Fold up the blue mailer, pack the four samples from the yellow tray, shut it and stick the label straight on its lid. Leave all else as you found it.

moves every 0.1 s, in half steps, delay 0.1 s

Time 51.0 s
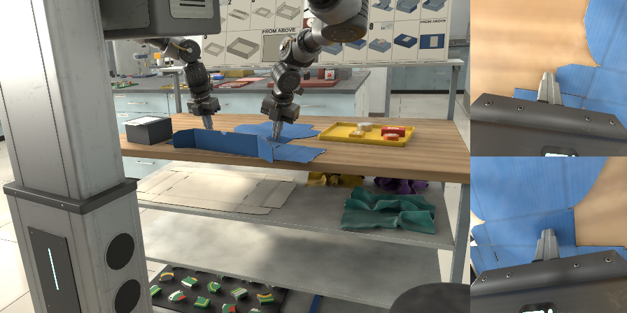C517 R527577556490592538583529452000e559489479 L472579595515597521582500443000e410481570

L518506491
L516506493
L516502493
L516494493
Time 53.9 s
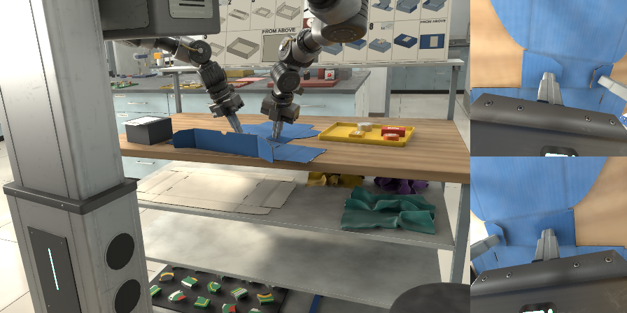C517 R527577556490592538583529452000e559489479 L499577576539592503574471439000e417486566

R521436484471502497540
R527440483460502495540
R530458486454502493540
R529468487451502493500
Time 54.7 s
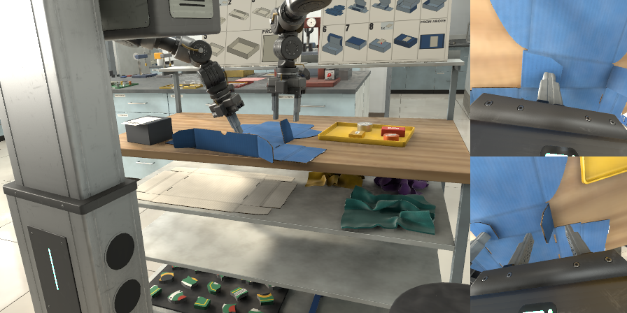C517 R535563550495600496582501443060e541471498 L499577576539592503574471439000e417486566

R508522499500500500460e493512499
R505506504501500498460
R502504504500500500460
hold
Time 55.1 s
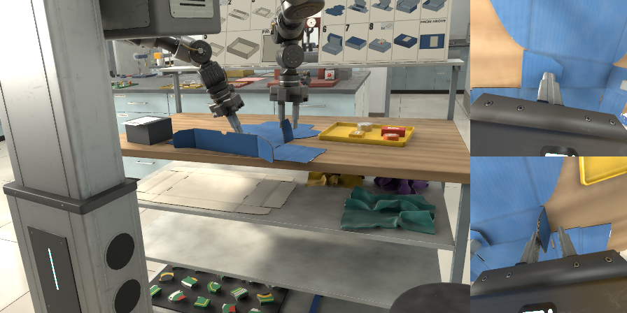C517 R537568549496600494582500442026e538474499 L499577576539592503574471439000e417485566

hold
hold
hold
hold
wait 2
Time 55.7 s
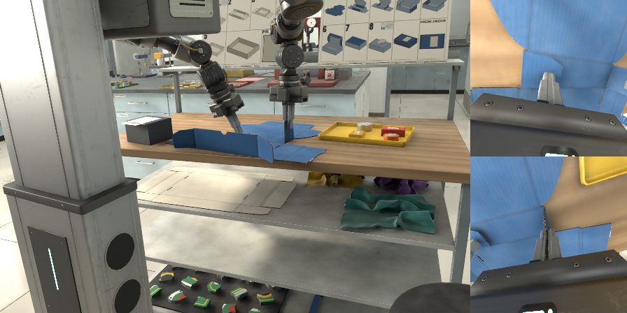C517 R537568549496600494582500443002e538474499 L499577576539592503574471439000e417485566

R502506507
hold
hold
hold
L500502503
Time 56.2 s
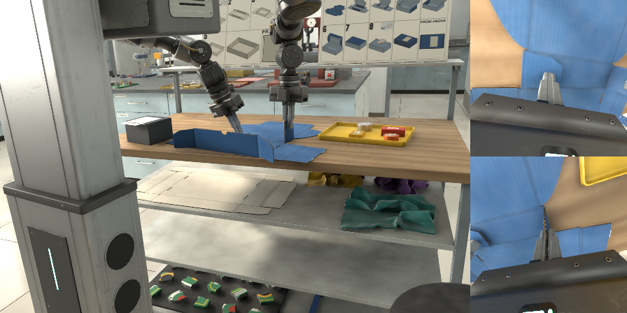C517 R537568549496600494582500443002e537475499 L499577576539592503574471439000e417485566

R500506503503500500500 L499484502500500500540
R498506499509500495500 L494464501500500500540
R495502493521500487500e585514454 L486448499500500500540
R493500489529500480500e590522442 L478442492499500504540
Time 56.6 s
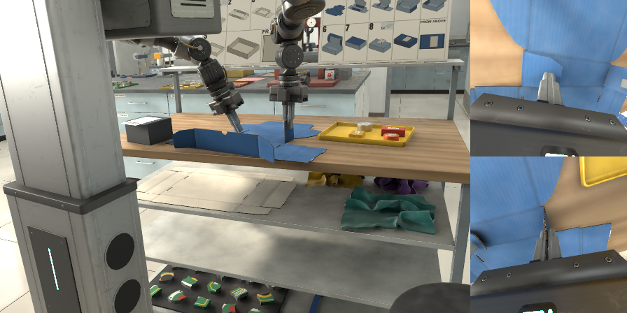C517 R537568550498600495582499443002e540474498 L499573576539592503574471439000e416483568

R492500485535500480500 L461440488495498525535
R490500484536500478500 L442438483490498549500
R488504483539500475500 L430434481487496562500
R487506481539500475500 L431444479490496559500e583416488
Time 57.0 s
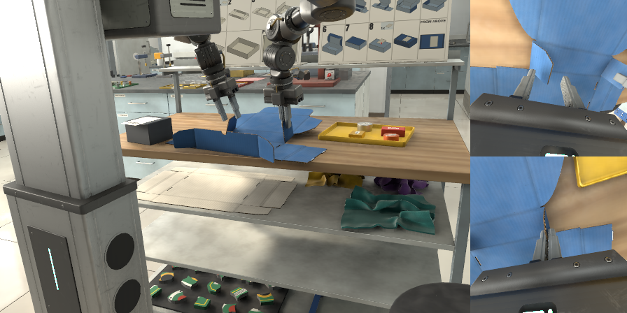C517 R535567547513598517582499443002e556477487 L491562574525597500578481440049e417473571

R487510479539500475500 L452498483494496539500e564450486
R487512479537500474500 L475554490e540502484
R485516480535502474500 L488590490e520546483
R487518481535500474500 L492586494
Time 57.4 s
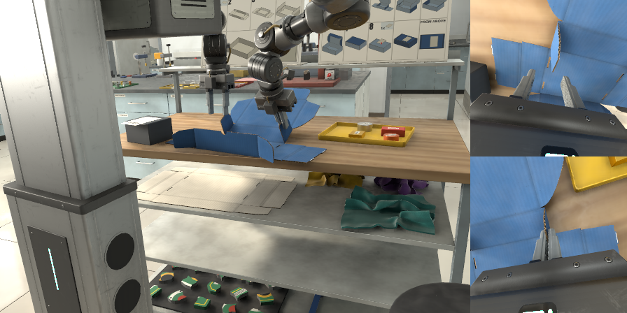C517 R533566544530585544582500443002e560482482 L481560570498600496582500443049e429465568

R485522480535500477500 L495558496
R487522481532500480500 L500522500500500500460
R493520486517500488500 L504502501500500500460
L502502501500500500460
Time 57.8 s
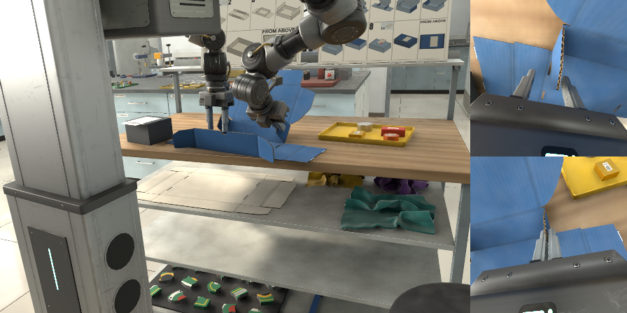C517 R530567541545563563582500442003e557489480 L480571569497600496582500443049e430472566

L500502503500500500460
L499502502500500500467
hold
hold
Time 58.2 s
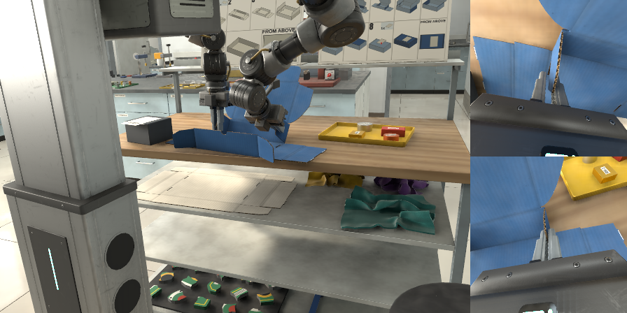C517 R530567540546560565582499442002e556490481 L480572569497600496582500443004e430472566

hold
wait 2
L504500501500500500514
L504502501500500500506
hold
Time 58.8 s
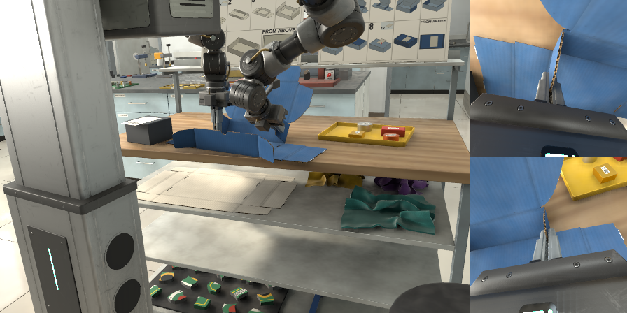C517 R530567540546560565582499442002e556490481 L480571569497600496582500443002e430472566

L500502503
hold
hold
hold
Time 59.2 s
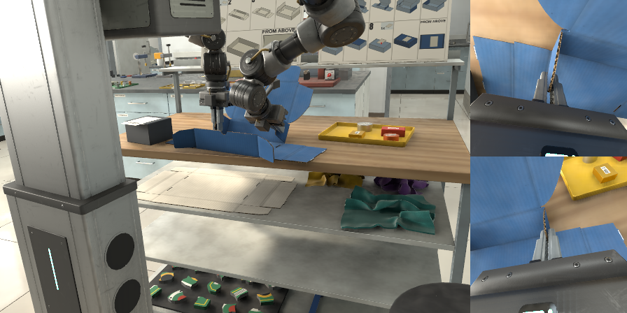C517 R530567540546560565582500442002e556490481 L480571569497600496582500443007e430472566

L502500504
L503500505499498502493
hold
L503502503
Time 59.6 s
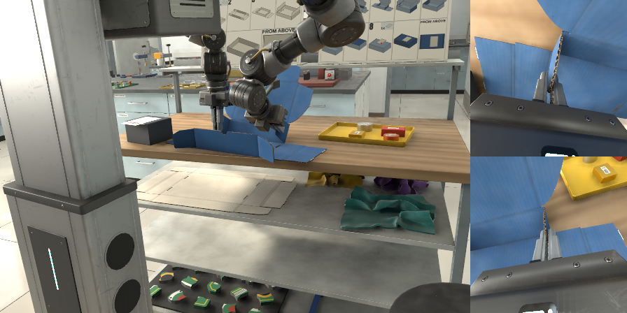C517 R530567540546560565582499442002e556490481 L480571569497600496582500443006e430472566

L503502503
R501514498497500503528
L503506503
R498508490494498508500 L502508501501500498500
R487478463485490524500 L500514497510500491500
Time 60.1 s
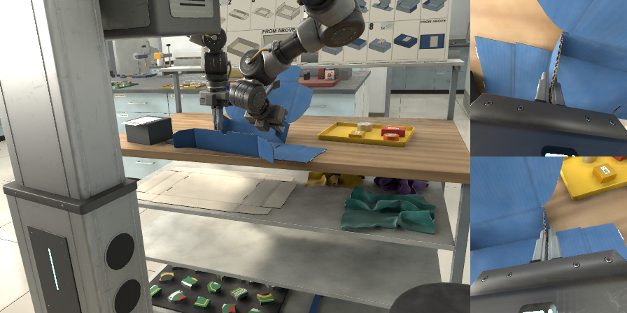C517 R529569539546561565582500443013e557490481 L480571570496600496583501444002e431472566

R475442433478484539500e578480437 L498518496521502484500
R468424411473480548500e586466431 L494520492525502482500
R464428403472478549470e584456427 L493520489525500482500
R462452401474480554500 L492520491525500482500
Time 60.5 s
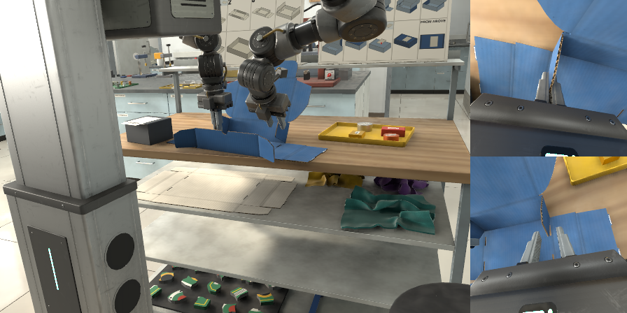C517 R525560528525577559585512449030e568487471 L480573569506599509582501443002e424473568

R458478397477482559500 L494520492525500482500
R455496395480484564500 L495520493525500482500
R454508399483484564500 L495520493524500484500
R459538411487486557500 L495520493524500484500
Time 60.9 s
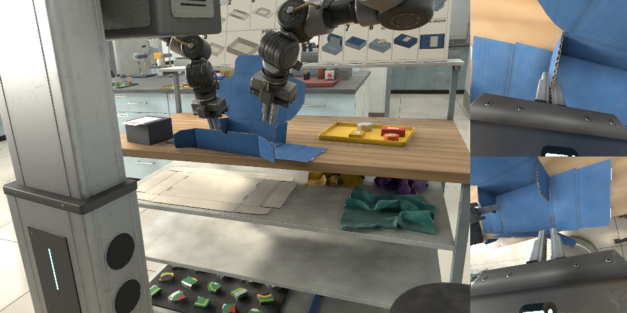C517 R517554508486587547582537456002e583484449 L480575568519594528582500443002e418477569

R467572431490490544500 L495520496521500484500
R479602457495496525500 L496520499513500490500
R489608478e477556462 L496520499
R496574492e483534486 L496520499
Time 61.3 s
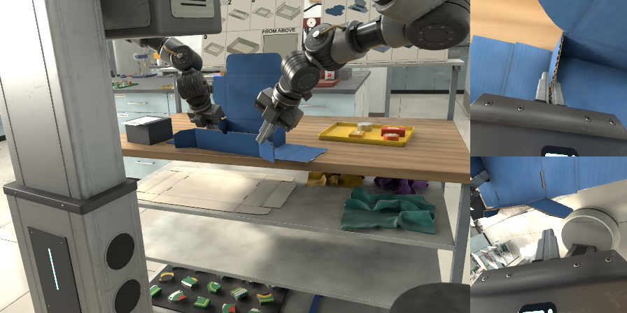C517 R510566494458582538571556457000e585493427 L479578567528587541583500444002e414481569

Re493514496
R500504503500500500500
hold
hold
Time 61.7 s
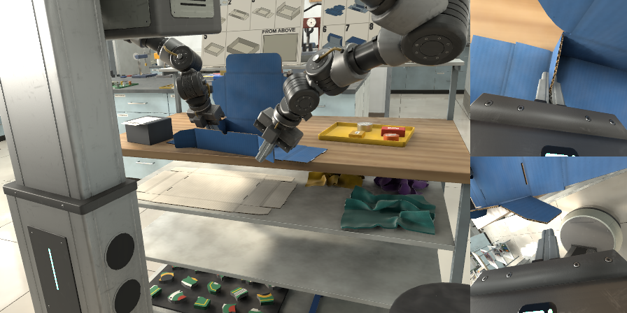C517 R510575493457582539570557458000e583497425 L479578567528586541583500444002e414482569

hold
hold
R500498500
hold
R500498503
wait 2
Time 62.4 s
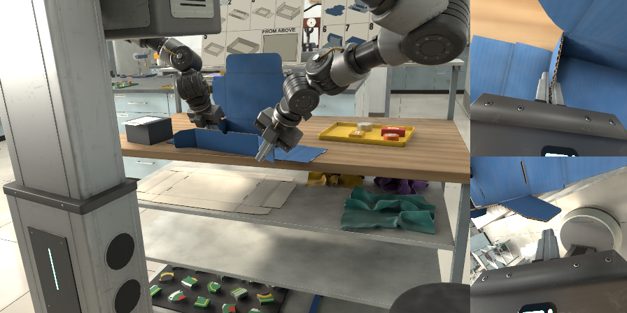C517 R509575492457582538570557458000e583497425 L479578567528586541583500444002e414482569

R505502507
R525502523
R547504544
R560504560500502500500
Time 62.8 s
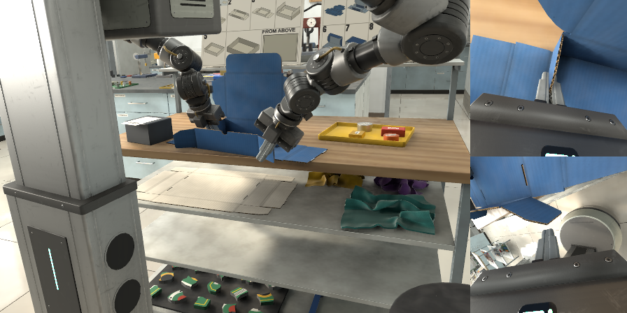C517 R512575495457582539570557458000e583496426 L479578567528586541583500444002e414482569

R559502564
R547498572
R533496579
R510494581
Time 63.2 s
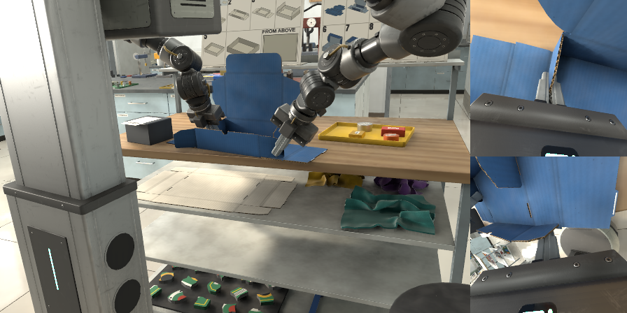C517 R522575506457581539570557457000e584494431 L479578567528586541583500444002e414482569

R490494580
R464496572
R446500559
R428502539
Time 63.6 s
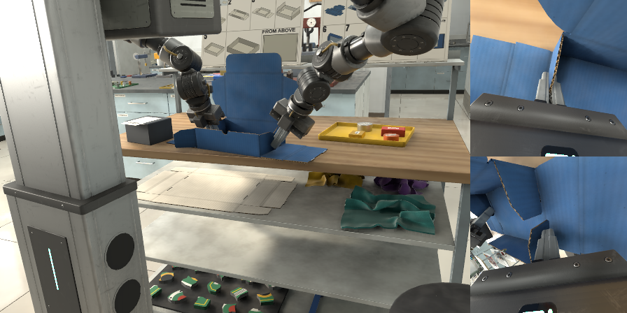C517 R521574521457582539570557457000e580495444 L479578567528586541583500444002e414482569

R425502521e471516541
R447504508
R487502503
R543500492
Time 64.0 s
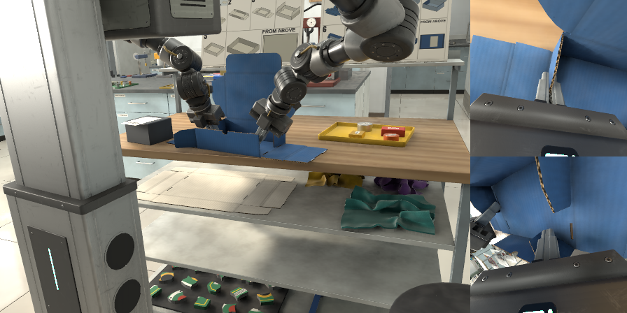C517 R508574526457582539570557457000e574498453 L479578567528586541583500444002e414482569

R588498479500500497500
R603498466500504484500
R594500459503510468500
R579498467507514451500
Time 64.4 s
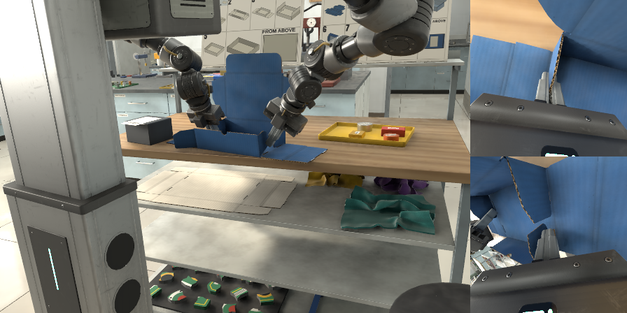C517 R521574522461583539572554456000e579494446 L479578567528586541583500444002e414482569

R575494482507518438500
R570490493507518433500
R575488494507518433540
R589492490509518440540
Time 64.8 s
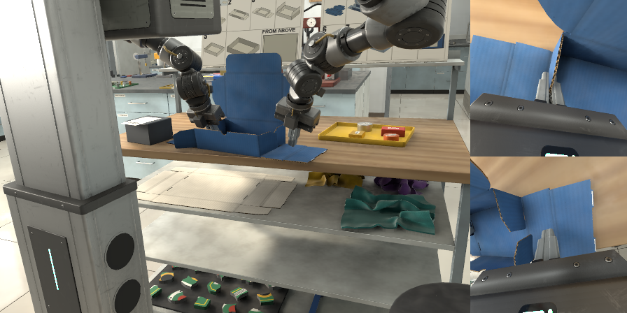C517 R538572517505589546583522449000e581491445 L479578567528586541583500444002e414482569

R608498483508516450540e508490491
R619510476504508470540
R620518475500504487530
R581516484
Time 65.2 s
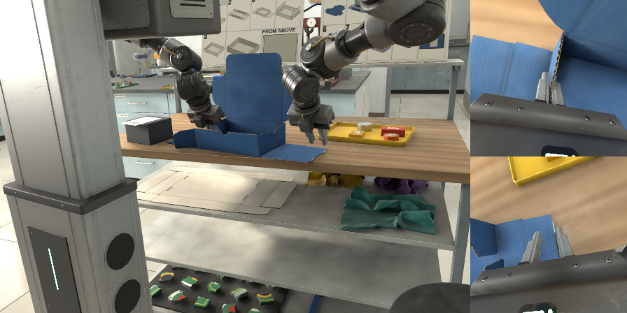C517 R556572513533581548582501443035e584489441 L479578567528586541583500444002e414482569

R534506497500500500500
hold
hold
hold
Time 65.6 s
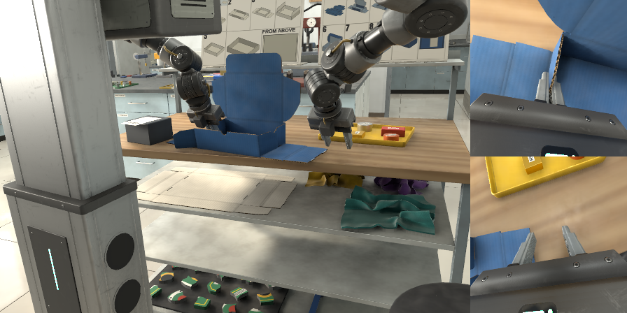C517 R566573511534581548582500442050e587486435 L479578567528586541583500444002e414482569

hold
hold
R499504502
hold
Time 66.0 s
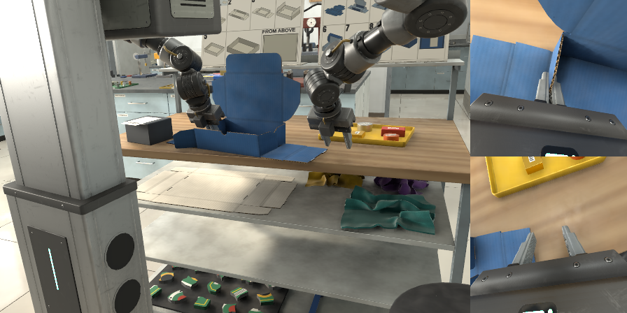C517 R566573511534581548582500442050e587486436 L479578567528586541583500444002e414482569

hold
hold
R500516503498500496500
R500530503497500495500
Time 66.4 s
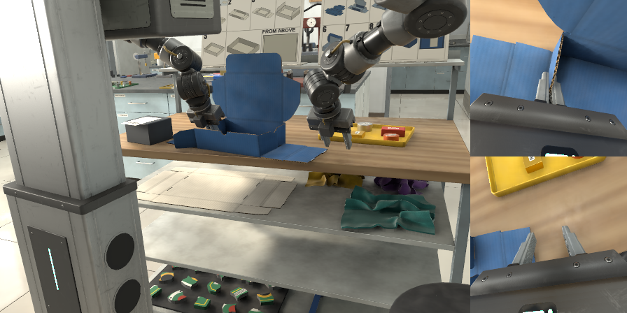C517 R566574511534581548582500442050e587486435 L479578567528586541583500444002e414482569

R500530503
R500518503
R496510505
R491504508
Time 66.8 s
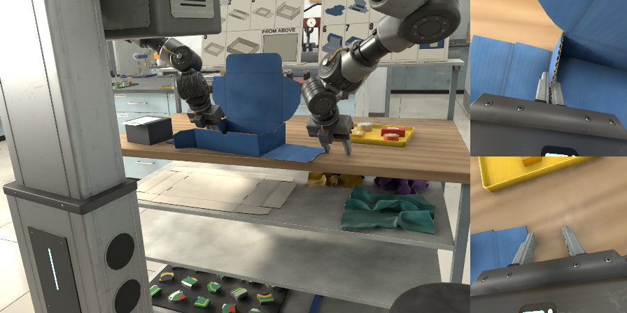C517 R566578511536581547582498442050e585489437 L479578567528586541583500444002e414482569

R485504511
R483504514
hold
R488502511
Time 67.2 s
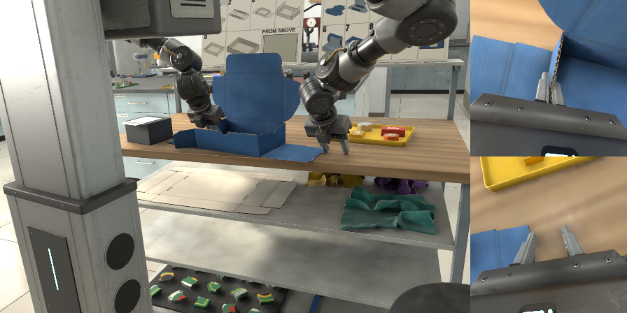C517 R565578512537581546581497442047e584490438 L479578567528586542583500444002e414482569

hold
R488498511 L496520499
R488486511
R487474513
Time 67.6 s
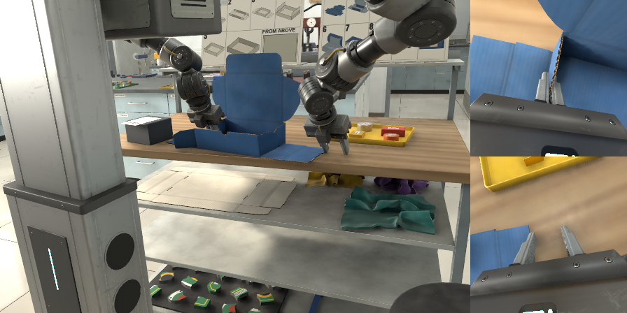C517 R565578512537581546581496442048e584490439 L479578567528586542583500444002e414482569

R483468514505498509500 L497520500
R477468515510498516500
R473472520517498532500
R467480524524496549500
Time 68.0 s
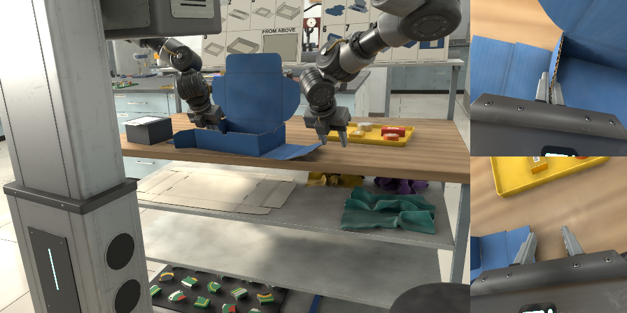C517 R564572513532581549581503442047e585488437 L479578567528586542583500444002e414482569

R459494531527494564500
R452504536528490570500e505506450 L498520499
R448514538528488567500e497518469
R449522536522488558500
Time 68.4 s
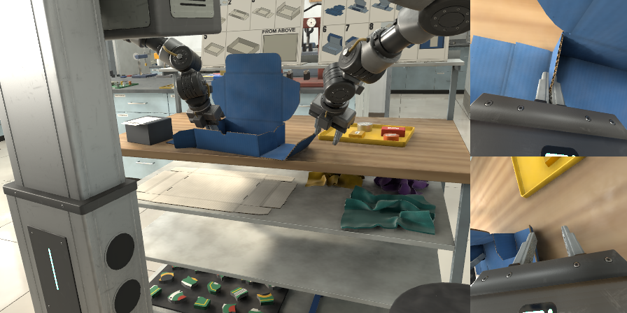C517 R558569517497576565572546449049e589486426 L479578567528586542583500444002e414482569

R457518530514490543500
R466492532513492531500
R466482529511496525500
R458486532512498520500
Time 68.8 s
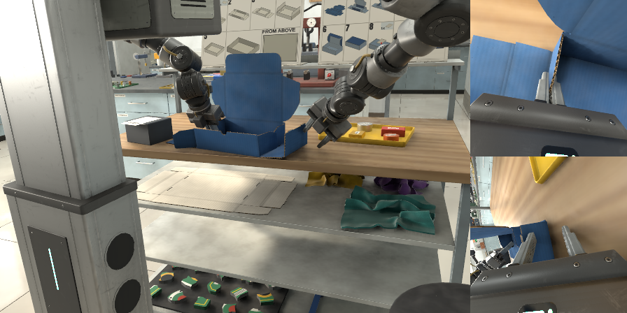C517 R550570523473564572558571459050e587490424 L479578567528586542583500444002e414482569

R452500536512500517500 L498520499
R452508536510500513500
R451500537505500504500 L498520499
R455484535498502493500
